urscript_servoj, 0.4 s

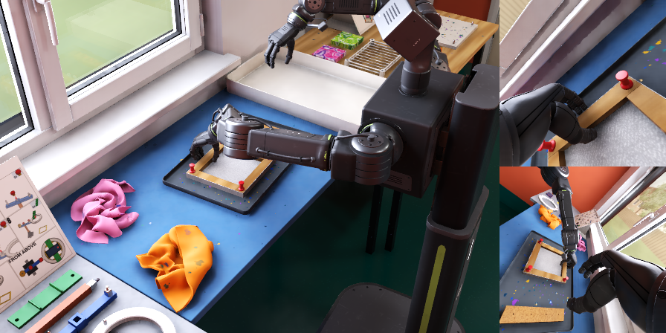R joints 112 62 -100 102 121 -56 -31, 520 -196 276, 10 11 -99, 42 90 14, 46, tips 13 10 104, 20 69 106, 5 68 105, -8 34 55, -18 32 50. L joints 88 13 -115 71 56 -51 79, 646 33 24, 0 0 -100, -100 -1 0, 35, tips 13 -15 105, 18 -62 106, 4 -62 105, -10 -62 102, -24 -61 92. Torso joints 639. Base. Camera -282 1323 1193, 41 -68 -61, -86 -51 -1
servoj([1.9530, 1.0811, -1.7449, 1.7722, 2.1124, -0.9752, -0.5407]) # right
rq_move(109) # right
set_thumb([0.013, 0.010, 0.104]) # right
set_index([0.020, 0.069, 0.106]) # right
set_middle([0.005, 0.068, 0.105]) # right
set_ring([-0.008, 0.034, 0.055]) # right
set_little([-0.018, 0.032, 0.050]) # right
servoj([1.5402, 0.2255, -1.9991, 1.2340, 0.9850, -0.8983, 1.3821]) # left
rq_move(145) # left
set_thumb([0.013, -0.015, 0.105]) # left
set_index([0.018, -0.062, 0.106]) # left
set_middle([0.004, -0.062, 0.105]) # left
set_ring([-0.010, -0.062, 0.102]) # left
set_little([-0.024, -0.061, 0.092]) # left
set_torso([0.639])
set_base([0.000, 0.000, 0.0000])

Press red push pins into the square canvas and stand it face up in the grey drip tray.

rq_move(120) # right
set_thumb([0.013, 0.012, 0.104]) # right
set_index([0.020, 0.067, 0.105]) # right
set_middle([0.005, 0.067, 0.105]) # right
servoj([1.5375, 0.2231, -1.9990, 1.2301, 0.9832, -0.8971, 1.3824]) # left
rq_move(224) # left
set_thumb([0.013, -0.022, 0.105]) # left
set_index([0.018, -0.052, 0.106]) # left
set_middle([0.004, -0.054, 0.105]) # left
set_ring([-0.010, -0.054, 0.102]) # left
set_little([-0.023, -0.053, 0.092]) # left
set_base([0.000, 0.000, 0.0001])
